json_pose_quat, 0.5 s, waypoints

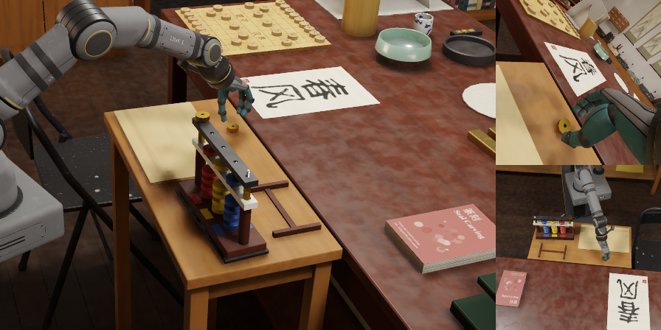R 664 -25 46, 0 0 -100, 100 -4 0, 38, tips 12 14 105, 20 64 106, 5 65 106. Base. Camera -472 -1236 944, 60 60 -53, 74 -67 6
{"arm": {"position": [0.664, -0.025, 0.046], "rotation": [0.002, -0.720, -0.694, -0.001], "gripper": 0.038, "thumb": [0.012, 0.014, 0.105], "index": [0.020, 0.064, 0.106], "middle": [0.005, 0.065, 0.106]}, "base": [0.000, 0.000, 0.000]}

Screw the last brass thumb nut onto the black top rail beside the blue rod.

{"arm": {"position": [0.664, -0.026, 0.024], "middle": [0.005, 0.065, 0.105]}}
